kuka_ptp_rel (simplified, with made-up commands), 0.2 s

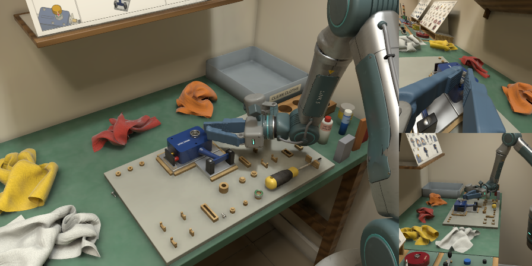R joints 36 46 119 103 77 14, 594 -113 103, 77 61 -16, 62 -78 1, 8. Torso joints 113. Base. Camera 13 436 695, 59 -53 -60, -66 -75 0

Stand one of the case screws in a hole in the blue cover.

PTP_REL {A1 -0.05, A2 0.22, A3 0.05, A4 0.11, A5 0.05, A6 -0.28}
GRIP(8.4)
